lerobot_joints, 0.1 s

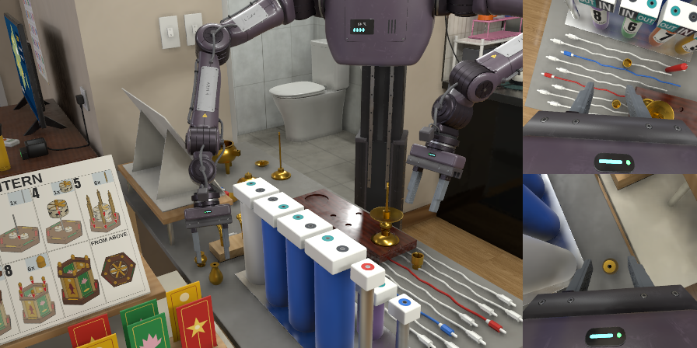R joints 69 40 -120 58 -14 8 -91, 621 -300 76, 43 25 -86, 50 -87 0, 56. L joints 84 54 -112 110 -41 -22 -73, 491 165 213, 36 -21 -91, -50 -87 0, 50. Torso joints 879. Base. Camera 1552 199 733, -86 -33 -39, -34 94 -5
{"right_j1.pos": 68.8, "right_j2.pos": 40.3, "right_j3.pos": -119.9, "right_j4.pos": 58.2, "right_j5.pos": -13.6, "right_j6.pos": 8.1, "right_j7.pos": -90.6, "right_grip.pos": 51, "left_j1.pos": 83.7, "left_j2.pos": 54.2, "left_j3.pos": -112.4, "left_j4.pos": 110.4, "left_j5.pos": -40.5, "left_j6.pos": -21.6, "left_j7.pos": -73.1, "left_grip.pos": 46, "t1.pos": 879.3, "forward.pos": 0.0, "left.pos": 0.0, "turn_left.pos": 0.0}

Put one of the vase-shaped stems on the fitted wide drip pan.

{"right_j1.pos": 67.6, "right_j2.pos": 39.4, "right_j3.pos": -119.8, "right_j4.pos": 56.6, "right_j5.pos": -12.9, "right_j6.pos": 8.4, "right_j7.pos": -90.6, "right_grip.pos": 51, "left_j1.pos": 83.7, "left_j2.pos": 54.2, "left_j3.pos": -112.4, "left_j4.pos": 110.4, "left_j5.pos": -40.6, "left_j6.pos": -21.6, "left_j7.pos": -73.1, "left_grip.pos": 46, "t1.pos": 879.2, "forward.pos": -0.2, "left.pos": 0.0, "turn_left.pos": 0.0}
